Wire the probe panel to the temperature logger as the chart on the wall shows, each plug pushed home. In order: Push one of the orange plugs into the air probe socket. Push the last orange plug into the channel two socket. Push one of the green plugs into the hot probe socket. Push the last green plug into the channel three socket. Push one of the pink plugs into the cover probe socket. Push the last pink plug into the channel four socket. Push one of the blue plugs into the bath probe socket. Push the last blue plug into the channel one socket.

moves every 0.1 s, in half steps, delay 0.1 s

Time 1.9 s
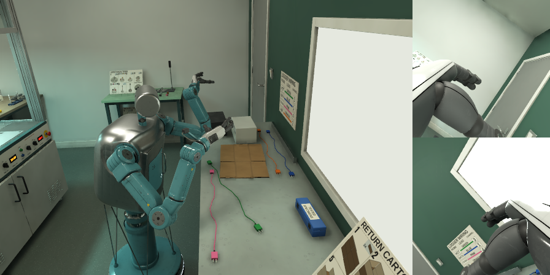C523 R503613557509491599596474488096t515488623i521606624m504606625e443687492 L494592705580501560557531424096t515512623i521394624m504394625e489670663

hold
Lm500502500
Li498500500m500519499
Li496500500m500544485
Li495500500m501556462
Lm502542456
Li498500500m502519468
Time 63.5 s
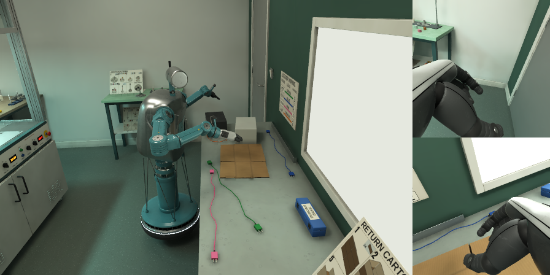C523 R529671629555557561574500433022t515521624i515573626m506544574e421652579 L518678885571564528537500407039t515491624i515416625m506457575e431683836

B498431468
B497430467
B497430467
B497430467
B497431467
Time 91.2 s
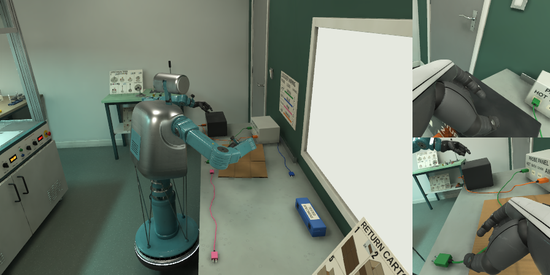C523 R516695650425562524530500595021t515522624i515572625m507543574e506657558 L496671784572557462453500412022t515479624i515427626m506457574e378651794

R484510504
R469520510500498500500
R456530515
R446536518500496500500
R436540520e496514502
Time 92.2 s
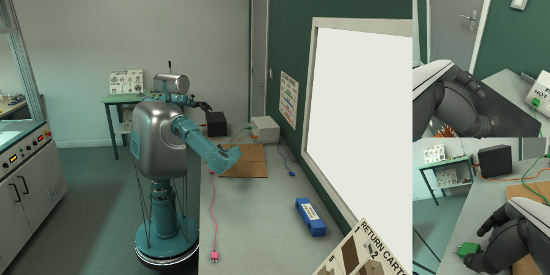C523 R495712657424561521526500597021t515522624i515572625m507543574e503665559 L496671784572557462453500412022t515479624i515427626m506457574e378651794

R492516502
R497506499
hold
hold
Rt499504500i499496500 Lt500495500i500506500
hold
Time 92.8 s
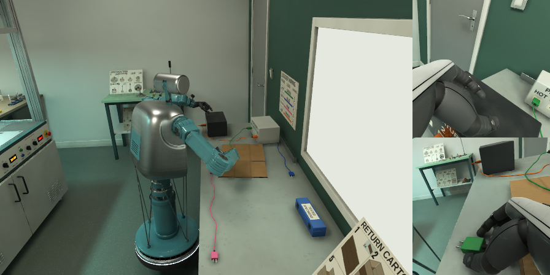C523 R493714658424561521527500596021t516522624i516572625m507543574e503666559 L496671784572557462453500412021t515478624i515428626m506457574e378651794

Ri500495500 Lt500495500
Rt499504500i500494500 Lt500497499i500504499
R499504498498498501500 Lt500492498i501510497m500500498
Rt499503500i500493499 Lt500499500i499500500m499500500
R499504498t499504500i500493499 Li499498501
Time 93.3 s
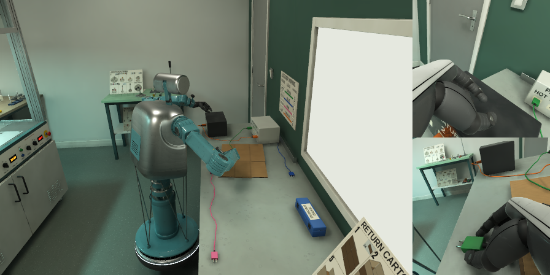C523 R493714658424561521526500597014t516527624i516568626m507543574e503667559 L496671785572557462453500412007t516470623i516439624m506457573e378651794

Ri500493499 Lm500500501
R499504498t499500500i499499500
Rt500513497i501486496m500500499
Rt501525491i503475490m500500497
Rt503534486i506466484
R503496496t503533486m500500497 L509500495
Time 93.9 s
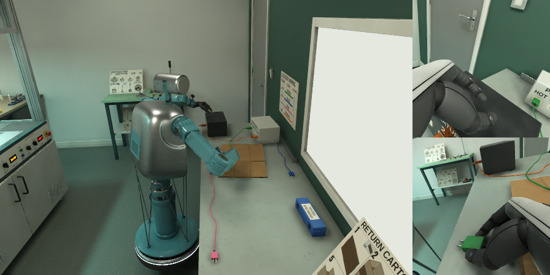C523 R493714658424561521526500597009t516530624i515564625m507543572e503667559 L496671785572557462453500412012t515472624i515434626m506457574e378651794

R509478495497502499500m500500497 L524500485500498500500
R517458502500508500500t503529488i506469486m500500497 L543500475499496498500
R525446514500516500500t501522492i504476491m500500497 L558500464499494498500
R530452522500524500500t501515496i503483495m500500497 L572500457499492498500
R531466533500530500500t501514496i503484495m500500497 L580500450499492498500
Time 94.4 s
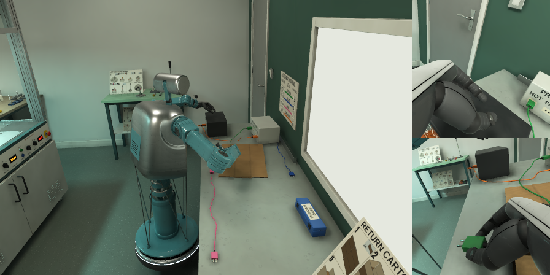C523 R497705660426562526534500594008t516530624i515564625m507544568e504659558 L506671779574557464456500410012t515472624i515434626m506457574e396666794

R530478539500534500500m500500497 L583500447499492498500e618552478
R528482540500536500500t501517495i503482494m500500497 L583500447500492496500e614538471
R528484540500536500500t501521493i503479492 L584500449500492496500e610530464
R526484540500534500500t502524491i504476490m500501498 L584500449499492498500e607524459
R523482540502532499500t502520493i503479492 L581500448499492498500e596516455
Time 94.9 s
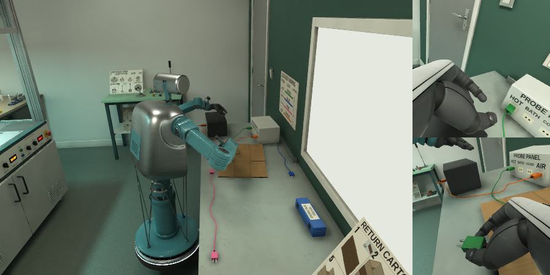C523 R505700671437562547561501579009t516529624i516563625m507544564e506660559 L529671765578555469463500407012t515472624i515434626m506457574e426677786

R522484538502530499500t502524491i503476490 L575500453501494497500e583508456
R520486530501526502500t503527490i503473489 L561500461501494497500e565504461
R517490523501522502500t502521493i504480493m500501499 L546500471
R512494514500516500500t502515495i503485495 L529500482499498498500
R506498506
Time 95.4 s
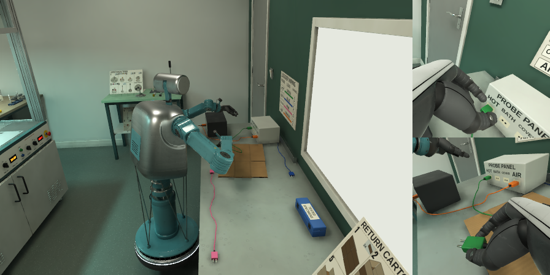C523 R511696679450561561578500563010t516529624i515563625m507545562e506668562 L546671755580553472467500405012t515472624i515434626m506457574e442678777

L502500499
hold
hold
R500500500 B500501499
B499504497
B497509494
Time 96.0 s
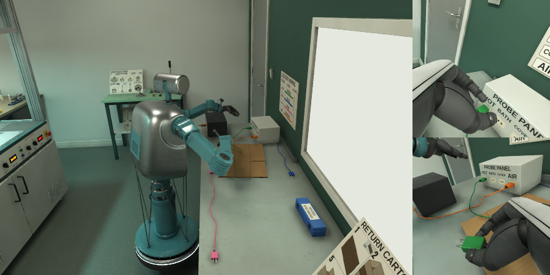C523 R511696680451561562579500561010t516529624i516563625m507546562e506668563 L546671754580553472467500406012t515472624i515434626m506457574e443678777

B496514490
B495519486
B494523483
B493527480
B492531477
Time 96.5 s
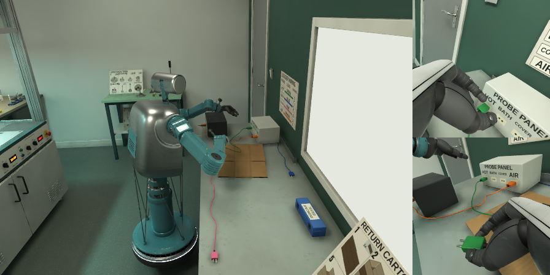C523 R504696683455561565582500557010t516529624i516563625m507546562e492668566 L544671755578553468462500408012t515472624i515434626m506457574e441678783

B491536474
B490540471
B489544468
B488547465
B487551463
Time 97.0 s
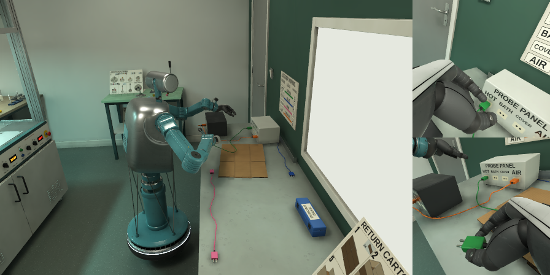C523 R491696689463561570588500547010t516529624i516563625m507546562e465668574 L538671756574553459451500413012t515472624i515434626m506457574e440678796

B487554461
B487557459
B486560457
B485562455
B485564453
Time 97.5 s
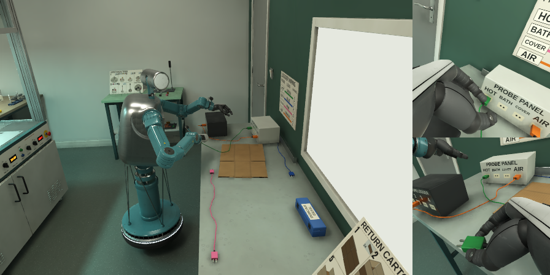C523 R473696701475561575595500532010t516529624i516563625m507546562e429668592 L531671759566553447438500422012t515472624i515434626m506457574e441678815

B485566452
B484568451
B484569450
B484570449
B484571448
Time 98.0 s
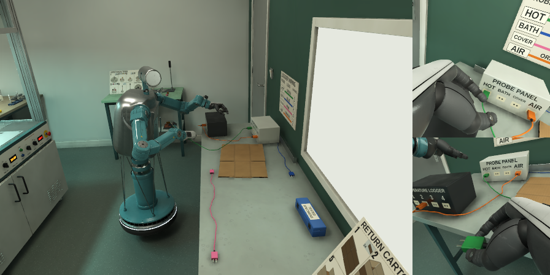C523 R455696718490561578599500513010t516529624i516563625m507546562e391668620 L523671764555553436424500435012t515472624i515434626m506457574e445678836

B483571448
B483571448
B484571449
Rt503516496m500500501 B484570449
B484569450
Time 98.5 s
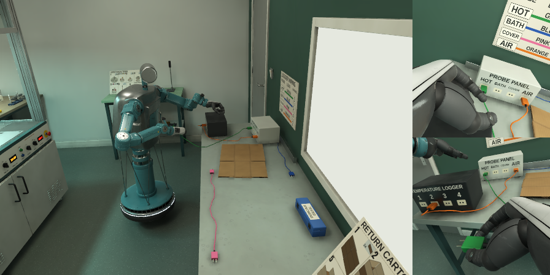C523 R441696740505561579600500493010t516529624i516563625m507546562e358668656 L517671771541553426412500452012t515472624i515434626m506457574e454678857

B484568451
B485567452
B485565453
B485562454
B485560456
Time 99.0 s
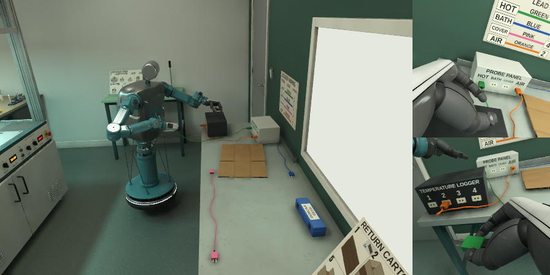C523 R431696762520561576597500474010t517529624i516563625m507545563e335668695 L512671779527553420405500469012t515472624i515434626m506457574e467678875

B486557458
B487554461
B488551463
B488548465
B489545468
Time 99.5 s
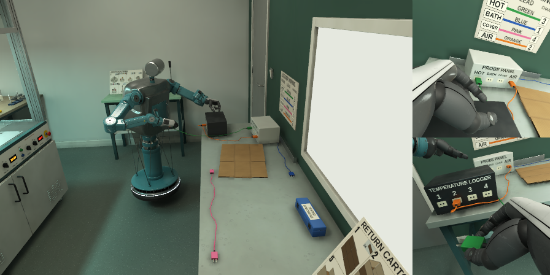C523 R427696780531561573592500460010t517529624i516563625m507545563e321668729 L509671785514553416401500483012t515472624i515434626m506457574e479678887

B490541471
B491536473
B492532476
Rt500516495 B493528480
B493523483
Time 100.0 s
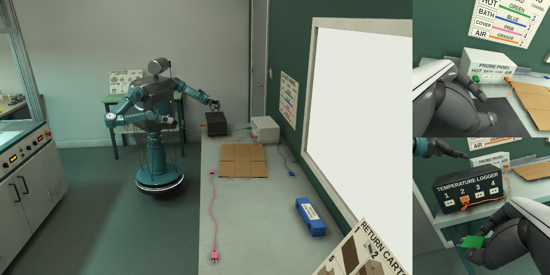C523 R426696793538561569587500451010t517529624i516564625m507546563e315668752 L508671790506553415400500493012t515472624i515434626m506457574e488678894

B494519486
B496514489
Rt503514496i502483495 B498510493
Rt504517495i503479493 B499505496
Rt504515495i502481493
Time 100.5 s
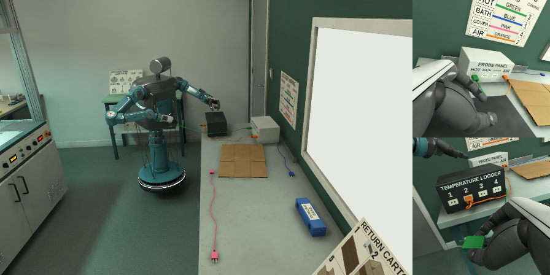C523 R425696798541561568586500448009t515531624i516565626m507546563e314668761 L507671791503553415400500497012t515472624i515434626m506457574e491678896

Rt504519494i503477492
Rt504522492i504474490
Rt504525490i505471488
Rt505528489i505468486
Rt505527490i502469486
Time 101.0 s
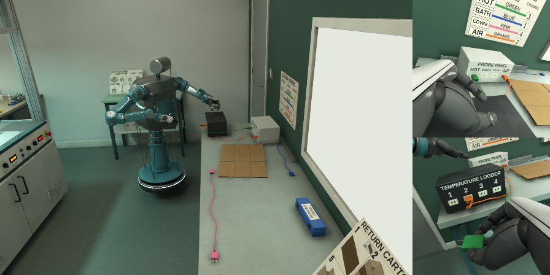C523 R425696798541561568586500448009t515531624i519564626m507546563e313668761 L507671791503553415400500497012t515472624i515434626m506457574e491678896

Rt505519494i501476491m500500499
Rt504515496i502481494
Rt504519494i504478492
Rt504522492i503474490
Rt504523491i505473489
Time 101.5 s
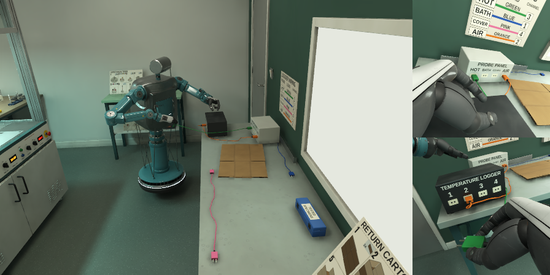C523 R425696798541561568586500448009t517531624i515565626m507546562e313668761 L507671791503553415400500497012t515472624i515434626m506457574e491678896

hold
Rt503526490i506470487m500500501
Rt504529488i507467484
Rt503530487i507465483
hold
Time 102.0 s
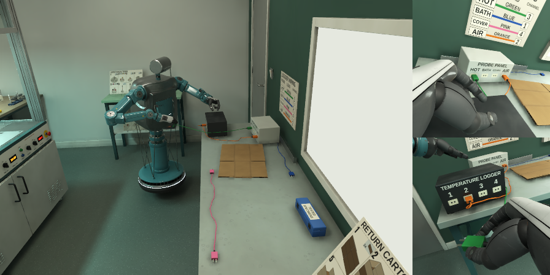C523 R425696798541561568586500448008t517531624i515564626m507545563e313668761 L507671791503553415400500497012t515472624i515434626m506457574e491678896

hold
hold
R518498491500508500500 L499510498
R537496480499516498500 L498520496
R556494468501524497500t502527489i506469486 L496530493
R568496462501530497500i506470487 L498534492
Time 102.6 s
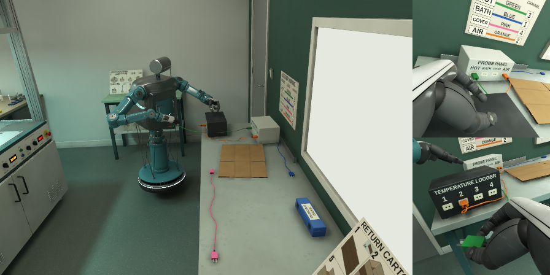C523 R432695794548561563580500440009t518531624i515564625m507545563e319677762 L506675790502553415400500497012t515472624i515434626m506457574e490680896

R570498465500536496500t501521492i505475490m500500499 L499530494
R563500473498538496500t501525491i505472488 L498524496
R551504482498538496500t501528489i505468486 L499512498
R544508488498538496500t503531486i501465482
R541510492500538496500t505532486i503466483m500500501
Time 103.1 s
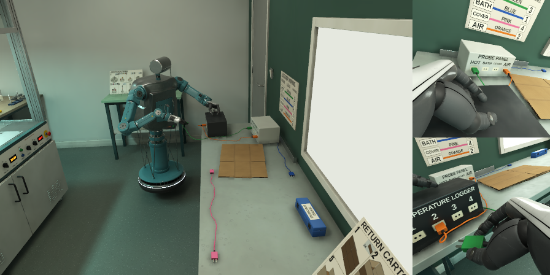C523 R449696786567559544556498417009t515530624i516563625m507545562e336697772 L506680789503553415400500497012t515472624i515434626m506457574e488682896

R540510494500538496500
R540510494500538496500e565548558
R542510494498538496500e567540557
R542510494498538496500e568534559
R543512495501538497500e567528562
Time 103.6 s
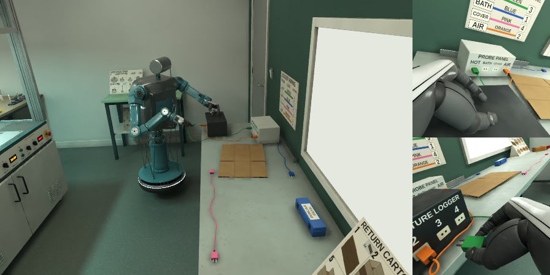C523 R460698783581556518524496403009t517530624i516563625m507545563e353709787 L506680789503553415400500497012t515472624i515434626m506457574e488682896

R551518498501536497500e570518560
R559522500499530498500e569506540
R556522502499520498500e558494512
R545520503499512498500t503529488i505470486e542488494
R523512501499506498500t502522492i503476491m500500499e521490493
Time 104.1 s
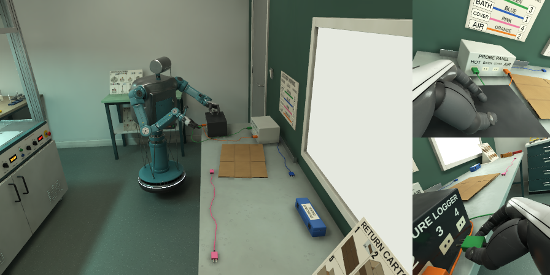C523 R474703783584555499501496400009t517530624i516563625m507545563e369710795 L506680789503553415400500497012t515472624i515434626m506457574e488682896

R507504501t502515495i502483494e505496497
Rt501514496i502484495
Ri503484495
L500502500
R504500500498496501500 L500506500
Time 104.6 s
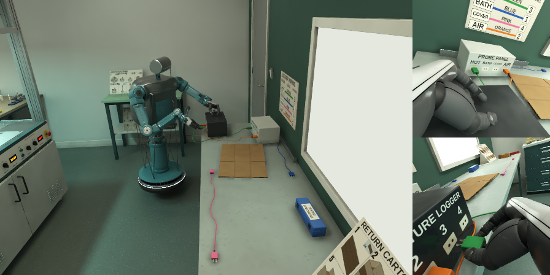C523 R475704783584554498500496400010t518529624i515563625m507545562e370709794 L506680789503553415400500497012t515472624i515434626m506457574e488682897

R508502498496492500500 L500512500
R510502497496490500500 L500516500
R509500500497490499500 L500518500
R509500500 L500516500
R511500499 L499516498e499502503
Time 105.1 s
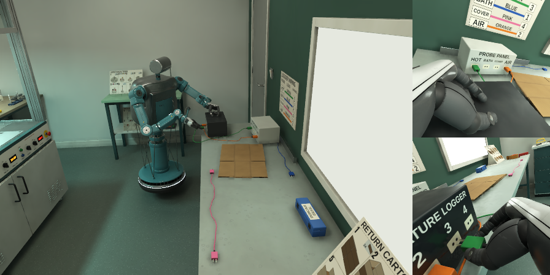C523 R477704783584554502507493401010t518529624i516563625m507545562e369709792 L506683789503553415400500497012t516472624i515434626m506457574e487684897

R511500499 L499520498e499502503
R509500500 L499524498t499501500e499506503
R509502500 Lt498501500
R509502500 Li499499499
Rt500516495m500500501 Lt496500500i498498499
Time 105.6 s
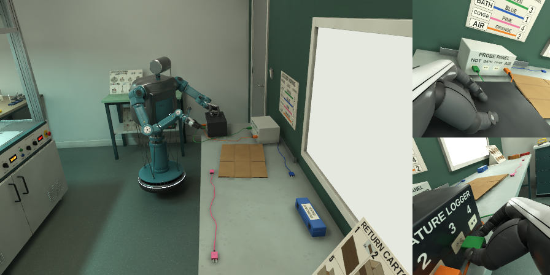C523 R480704783584554502507493400010t518529624i516563625m507545562e371708792 L506684790503552414400501497012t517473624i516434625m506457574e488684898

Rt500518495i503483494 L498522496
Rt500521493i503479492 Lt496500500
Rt499516496i502484495 Lt498495499i500504499m500500499
Rt500521493i503479492 Lt499489497i501511498m500500497
R506502499t500515496i503484495 Lt499483495i501516496
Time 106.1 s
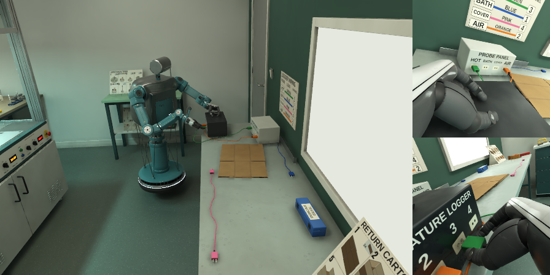C523 R480704783584554502507493400010t517529624i515563625m507545563e372708792 L506684789503552414400501497008t518469624i517435624m506457573e488684898

R511502499t500519494i503481493 Lm500500497
R513502500t501522492i504478491 Lt498494499i500508498m500500497
R516502500t502526490i505475489 Lt498503501i499499501m500500497
R519502501t502529489i505472488 Lt498507502i499496502m500500497
R521500500t503531487i506469486 L499518498t498509502i499494502m500500497
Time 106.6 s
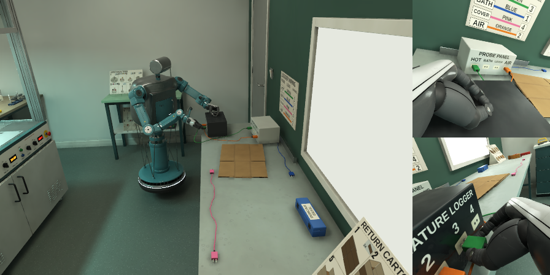C523 R481704783584554502507493400009t516530624i516563625m507545563e373708793 L506684789503552415400501497000t518459621i517445622m506456568e487684898

R523500501t503532486i506467484 Lt497509502i498493502m500500497
R522502502 Lt497508502i498492502m500499499
R519502501 Lt497507502m500500501
R512502501 Li498492503m500500503
R504502500 Lt497506502m500500503
